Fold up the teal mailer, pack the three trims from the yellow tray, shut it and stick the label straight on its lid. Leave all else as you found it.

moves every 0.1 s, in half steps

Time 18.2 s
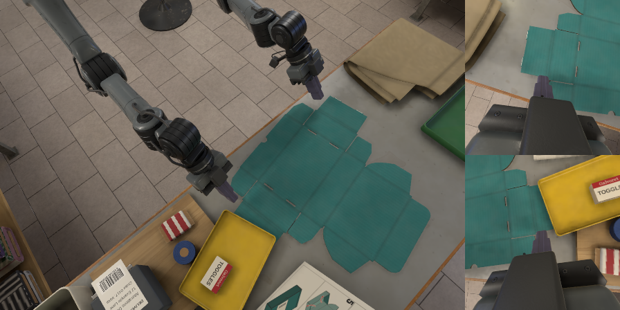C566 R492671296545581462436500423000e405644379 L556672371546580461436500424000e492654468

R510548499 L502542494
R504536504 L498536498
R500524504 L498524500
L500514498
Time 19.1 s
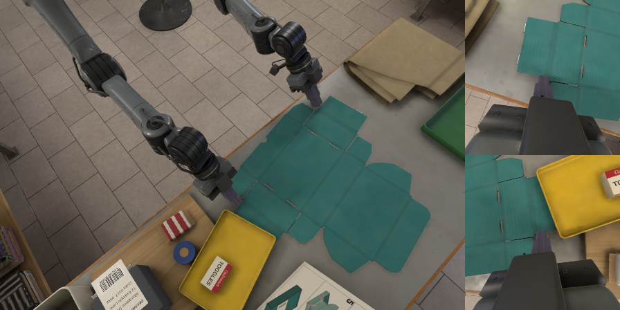C566 R494678296545581462435500424000e405644379 L556678370546580462436500423000e490655468

R513504517 L485504483
R512504521502500500500 L485504485500502500500
R497504540502506500500 L492504505500508502500
R480504562502512500500 L498504524500514502500
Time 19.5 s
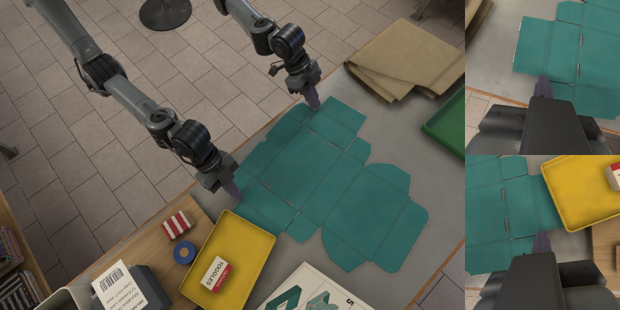C566 R493678301543581460433499426000e404647382 L555678369544581461433500426000e490655467

R471504578502514498500 L497504536498516500500
R472504584502514498500 L497504540498516500500
R474504584502512500500 L499504538500516502500
R479504578502512500500 L499504536502514502500
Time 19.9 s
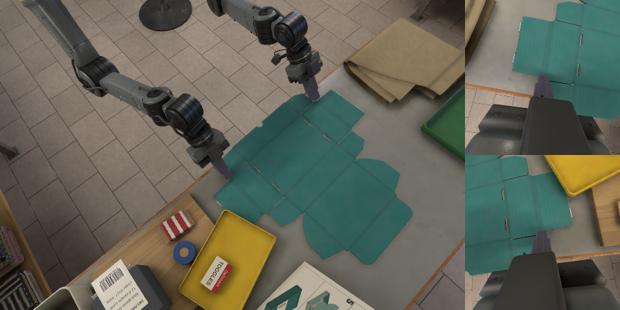C566 R486678316538581455425499434000e394656389 L555678377539580456425500434000e485659472

R490502553 L498504524502510500500
R500500528504502500500 L497500510
R505490514 L496490502
R509478511 L496478500500500502500
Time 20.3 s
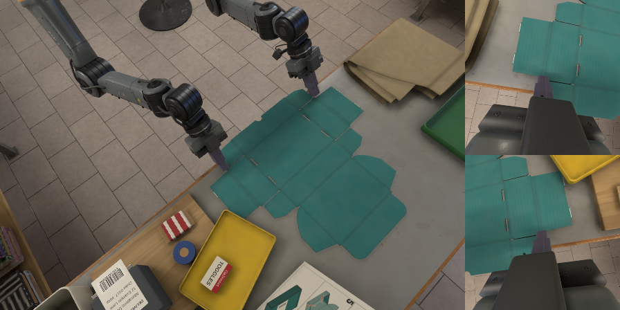C566 R485677321536581454423499437000e390658390 L555677380539581455424501436000e483661474

R511464509 L492466495
R513458509502498498500 L487462489
R517460513 L483462485
R519466517 L481464483
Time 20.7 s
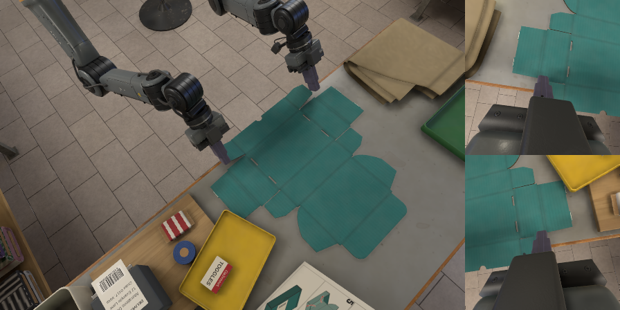C566 R488669323537581455423500436000e393657390 L553669378538581455424501436000e486659472

R523468520 L477468482
R526472522 L472472478
R528478524 L470478478
R530484526 L470486476
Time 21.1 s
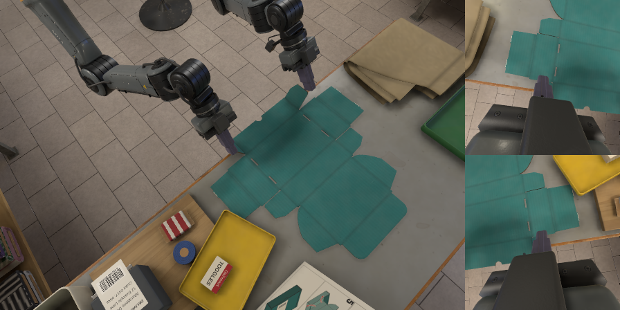C566 R492663326537581455423500436000e397654388 L549663374538581455423500436000e488657470

R534504532 L464506472
R541524537 L457524465
R543540539 L453538463
R543538537 L455540465
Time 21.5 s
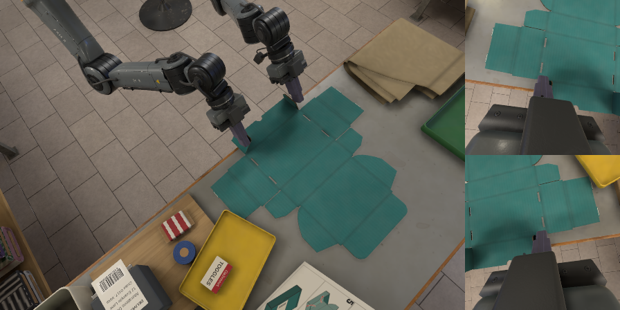C566 R502668335537581455423500436000e400653388 L539668366538581455423500436000e488657469

R534546528 L466548472
R523550518 L477550482
R511534509 L487534493
R502504504 L496506498
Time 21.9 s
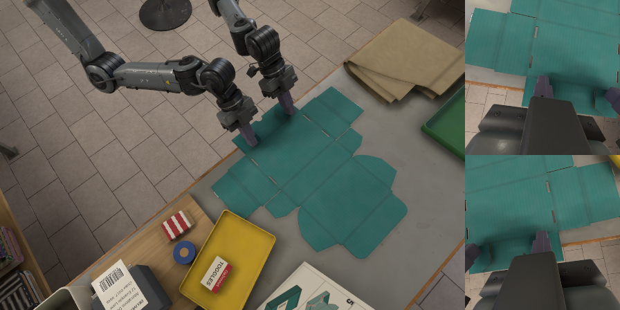C566 R506676338537581455423500436000e401653389 L535676363538580455424500436000e485657468

R496460496 L504462504
R489422487 L515422507
R483414463498500498500 L539414509498500498500
R482432441496500496500 L563430508496500496500
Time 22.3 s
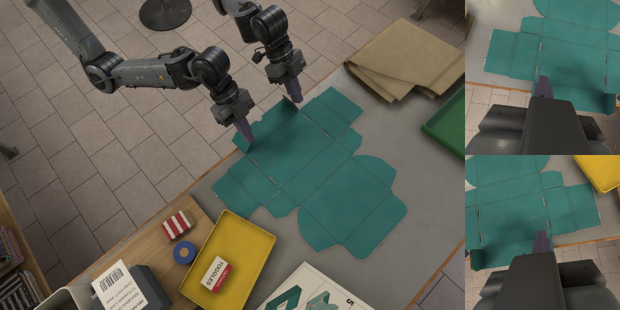C566 R503661332538580454423500436000e403651387 L541661364539580454423500436000e489655466

R492466420 L580466492
R508500407498500498500 L589500476498500498500
R517520401496500496500 L594520465496500496500
R517530401496500496500 L594530465496500496500
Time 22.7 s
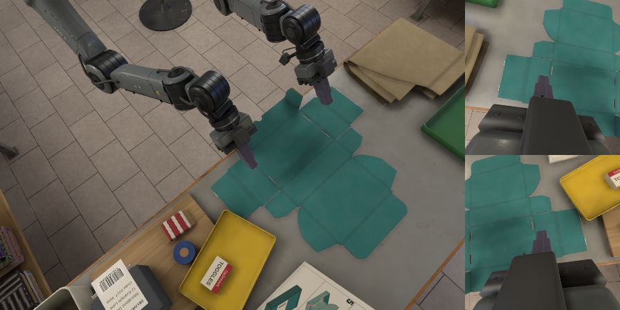C566 R505662312540578453423500436000e407645383 L560662359540578452423500436000e491648459

R513536405496500496500 L592536469496500496500
R514540407496500496500 L590538470496500496500
R514540407496500498500 L590538470496500496500
R512534411496500498500 L586534472
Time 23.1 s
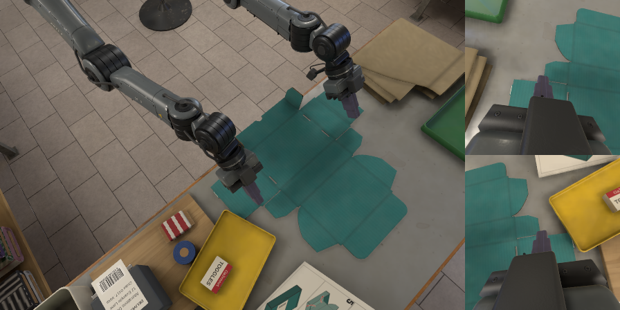C566 R508670292541577451424500436000e413634376 L580670352541576450423500436000e499637451

R508520443 L555520482498500498500
hold
hold
hold
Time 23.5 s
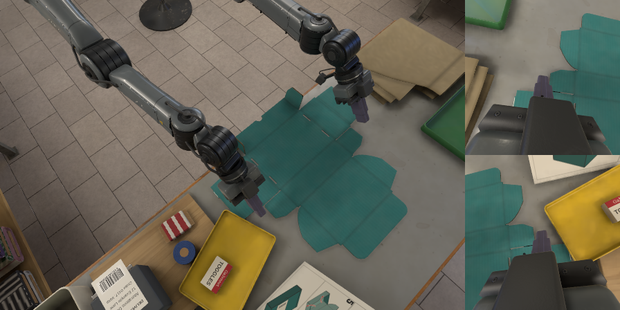C566 R508672288542576450424500436000e416627373 L584672351542576450423500436000e503630448

hold
hold
R502498496 L504498498
R500500498 L502500500
